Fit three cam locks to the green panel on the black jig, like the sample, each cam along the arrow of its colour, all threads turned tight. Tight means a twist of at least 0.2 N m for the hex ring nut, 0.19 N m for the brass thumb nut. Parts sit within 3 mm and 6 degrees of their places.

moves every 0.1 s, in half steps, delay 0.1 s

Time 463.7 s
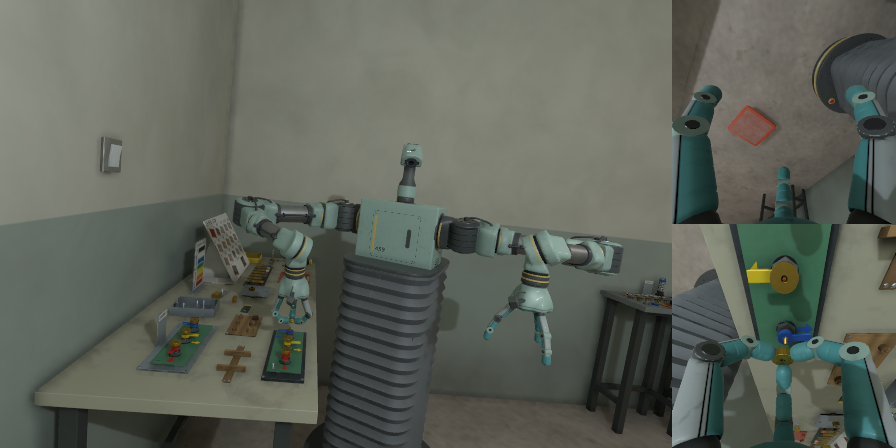C506 R479605517502598518412493546019t500481632i514508632m485508632e432531558 L626583470500600500407500538142t500582647i571459647m429459647e688528504

hold
Ri495495497m505496496
hold
hold
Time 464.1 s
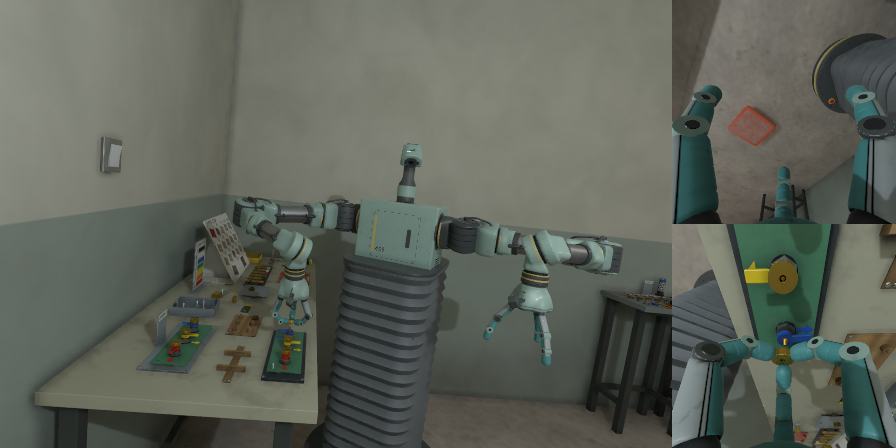C506 R479605517502598518412493547019t500481632i514508632m485508632e432531557 L627583470500600500407499538142t500582647i571459647m429459647e688528504

hold
R496498504
hold
hold
hold
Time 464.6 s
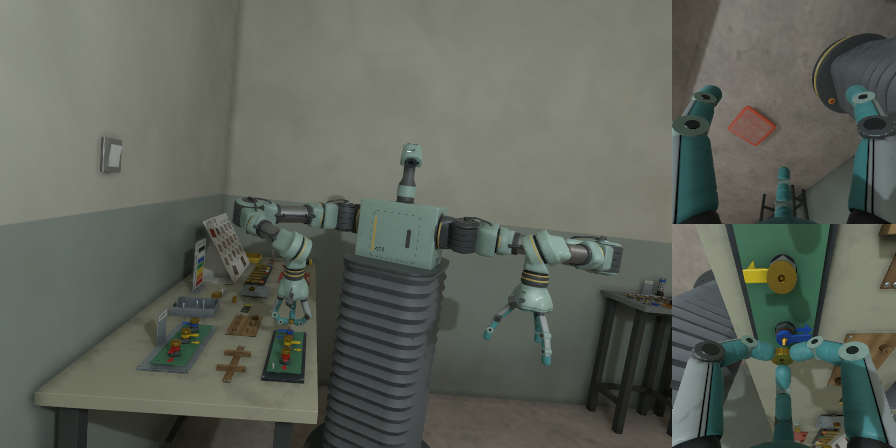C506 R479605517502598518412493547019t500481632i514508632m485508632e431531558 L627583470500600500407499538142t500582647i571459647m429459647e688528504

R498500502506500499500
R498502502514500500500
R498502500522500498500
R500502500524500499500
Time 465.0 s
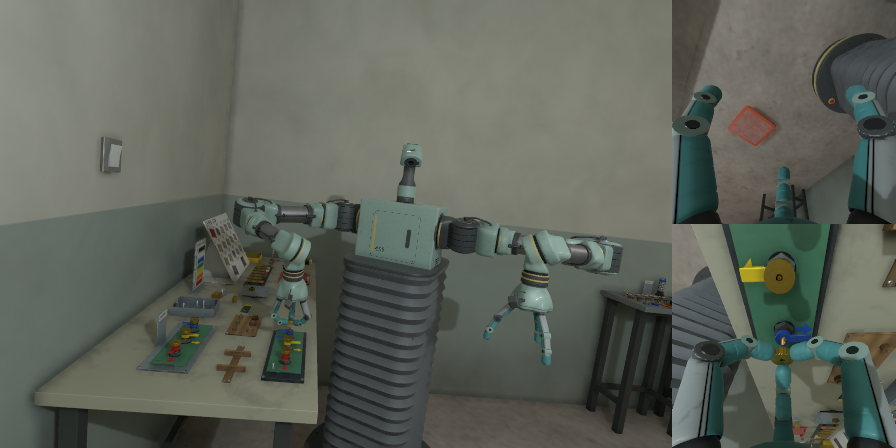C506 R479605517502597524412490546019t500481632i514508632m485508632e433531555 L627583470500600500407500538142t500582647i571459647m429459647e688528504

R500506500520500498500
R498510502514500500500
hold
hold
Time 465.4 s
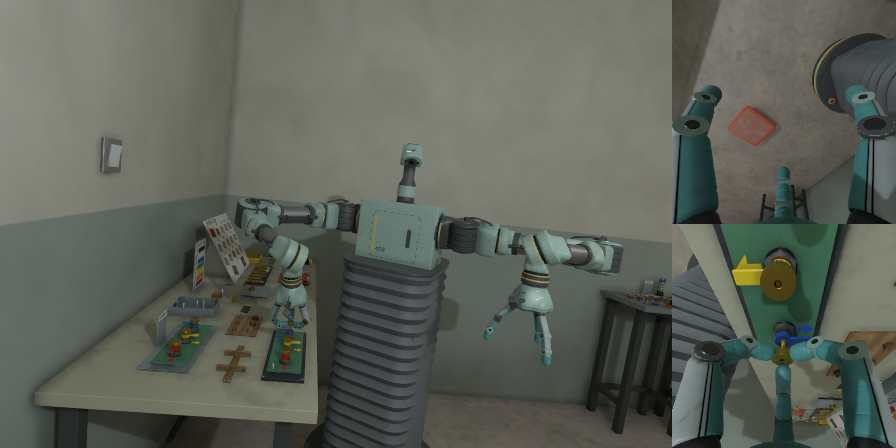C506 R478607517503594534412487545019t500481632i514508632m485508632e435531551 L627583470500600500407499538142t500582647i571459647m429459647e688528504

hold
R500504502500500500500
R500508502
R500512502
R500512502
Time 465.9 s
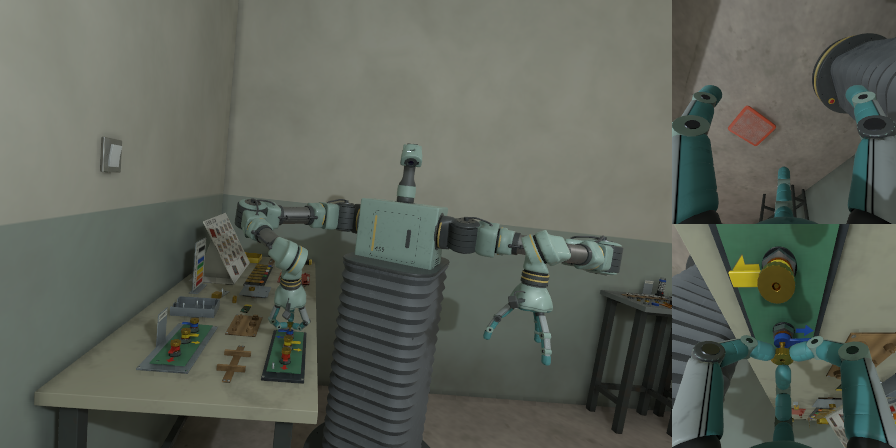C506 R479608517503594535412486545019t500481632i514508632m485508632e435532551 L627583470500600500407499538142t500582647i571459647m429459647e688528504

Rt500503499i498496498m503498497
hold
Rm504498497
Ri497496497m505497497
hold
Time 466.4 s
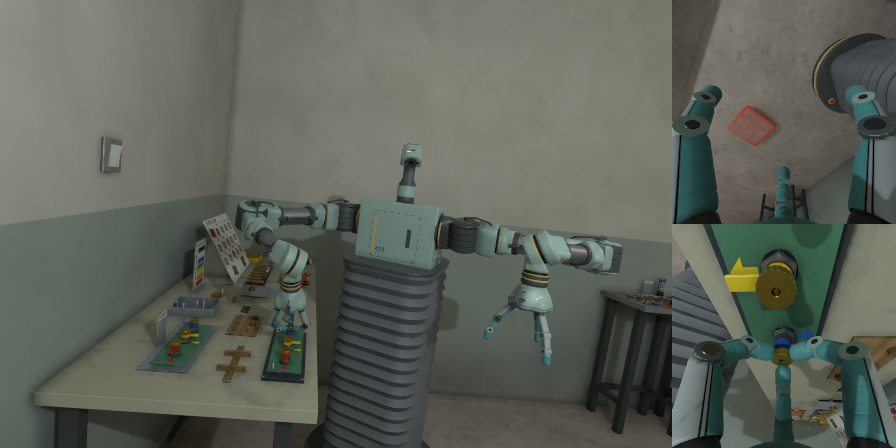C506 R479609517503594534412486545020t500480632i514508632m484508632e436533551 L627583470500600500407499538142t500582647i571459647m429459647e688528504

Ri498497498m504498498
Rt500501500i499499500m501499500
Rt500499500i501500500m499500500
Rt500498500i502501500m498501500
Rt500496500i503501500m497502500
R500500504t500495500i504502500m496503500
Rt500497500
Ri504503500
Rm499501501
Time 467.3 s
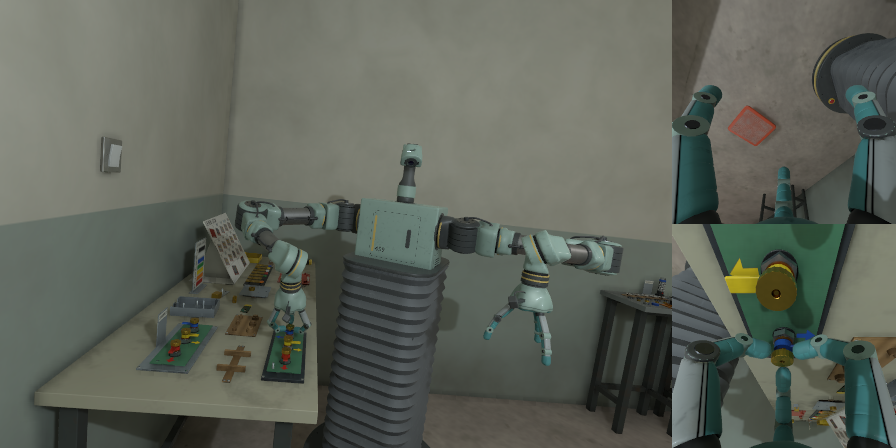C506 R479610517503594534412486545029t500475632i518510632m480511632e436533551 L627583470500600500407499538142t500582647i571459647m429459647e688528504

Rm499501501
R498498502500496500500
R500498502497482494500
R500496502491462487500
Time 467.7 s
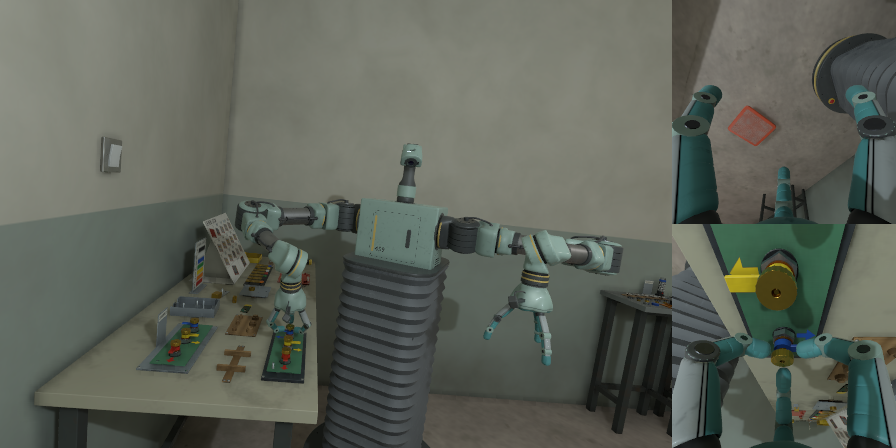C506 R479610517503594535412486545032t500475632i521512632m479512632e436533551 L627583470500600500407499538142t500582647i571459647m429459647e688528504

R500496504486436478500
R500496504482416476500
R500496504479402474500
R500496504479396474500
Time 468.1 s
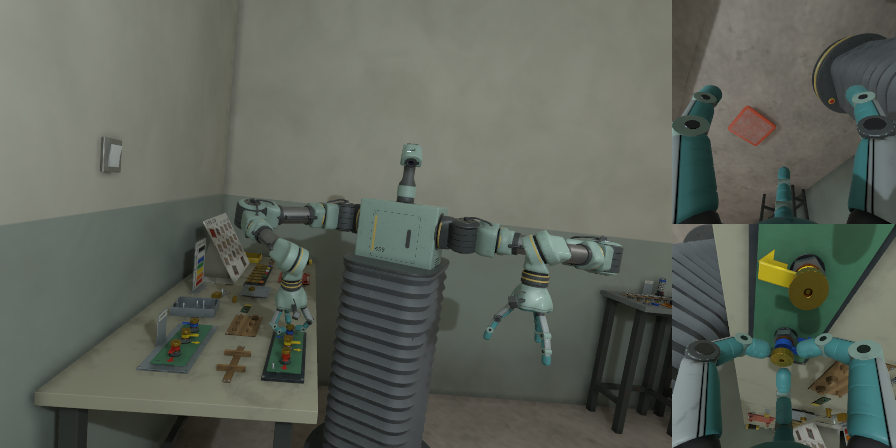C506 R479610517502596529401498514032t500475632i521512632m479512632e434531552 L627583470500600500407499538142t500582647i571459647m429459647e688528504

R500496504478392478500
R502496502480390480500
R502498504480390484500
R500498504479392486500
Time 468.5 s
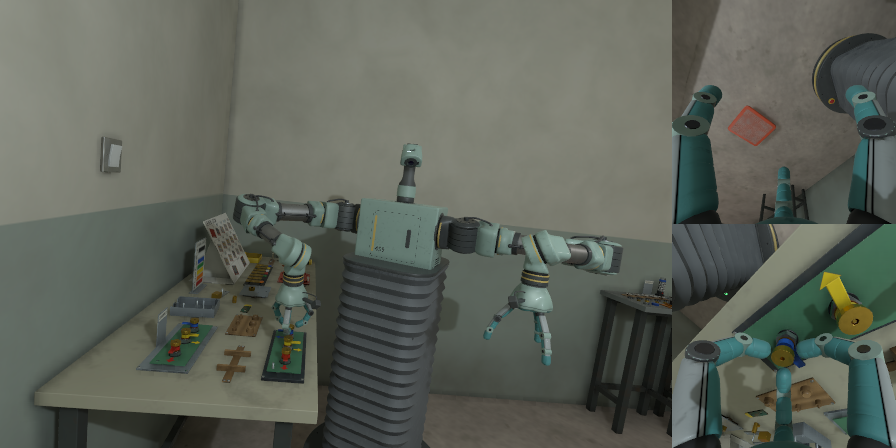C506 R479609517501599517414509450032t500475632i521512632m479512632e432528556 L627583470500600500407500538142t500582647i571459647m429459647e688528504

R500498504481394490500
R500496504481400494500
R500496502484418498500
R500498504488440499500
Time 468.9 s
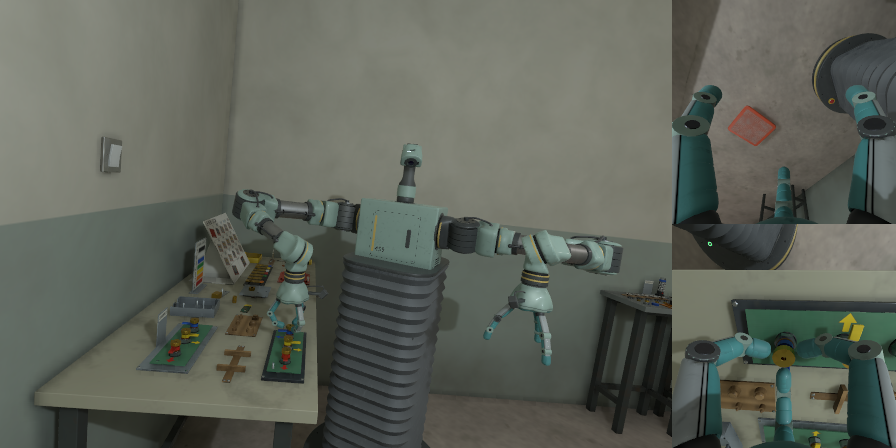C506 R479609517501600505463505407032t500475632i521512632m479512632e431525559 L627583470500600500407499538142t500582647i571459647m429459647e688528504

R500498502494466499500
hold
hold
hold
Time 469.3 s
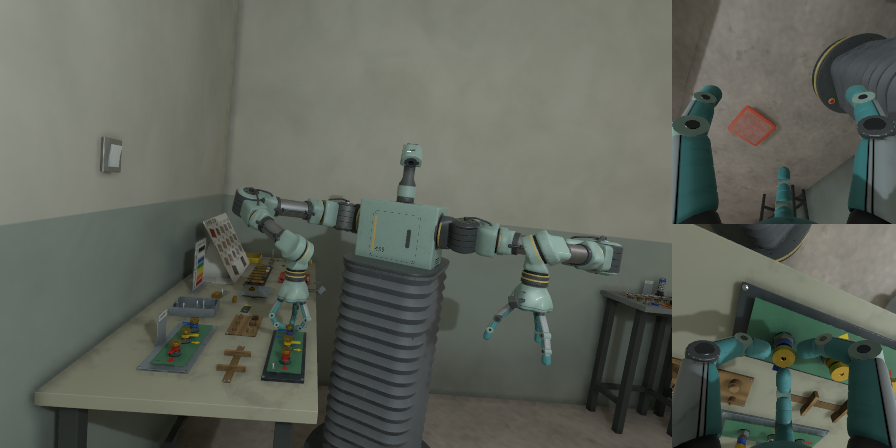C506 R479609517500600500490500400032t500475632i521512632m479512632e430523561 L627583470500600500407499538142t500582647i571459647m429459647e688528504

Rt500505500i496498500m504498500
hold
R500498504t500505500i496498500m504498500
Rt500503500i496498500m504498500
Rt500498500i496498500m504498500
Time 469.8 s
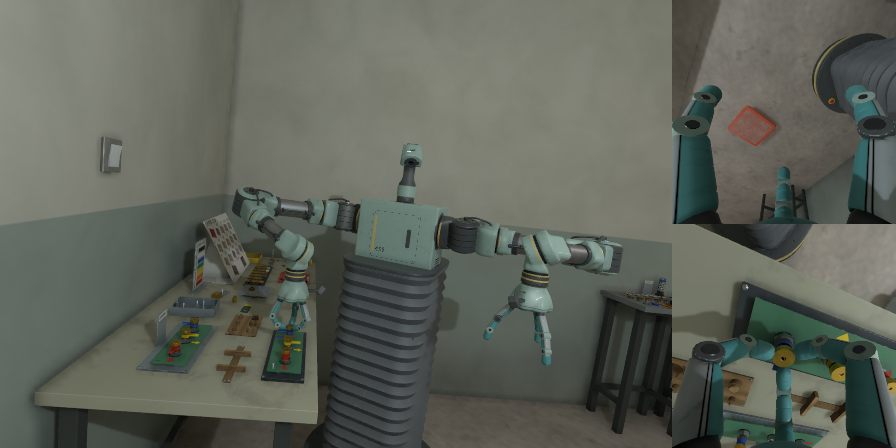C506 R479609517500600500490500400024t500480632i518510632m482510632e430523561 L627583470500600500407499538142t500582647i571459647m429459647e688528504

Rt500498500i499500500m501500500
Rt500503498i495497496m505497496
Rt500509496i489494492m511494492
Rt500511494i485491489m515492489
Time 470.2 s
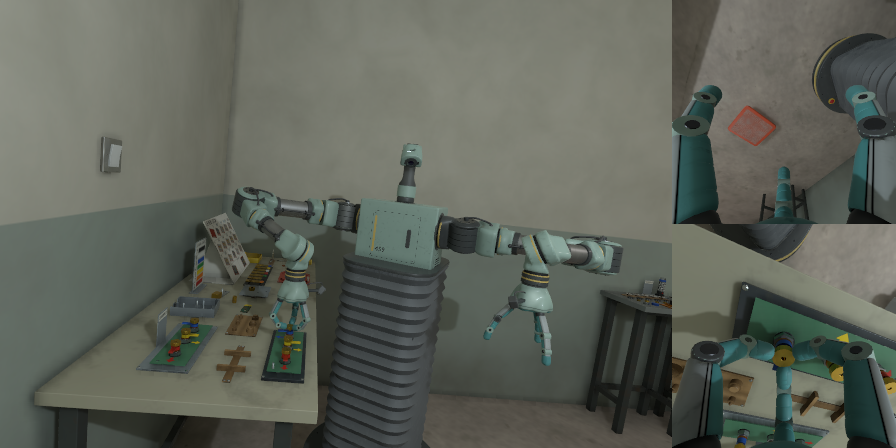C506 R479609517500600500490500400021t500481632i516509632m485509632e430523561 L627583470500600500407499538142t500582647i571459647m429459647e688528504

Ri486492490
Rm513492490
hold
hold
hold
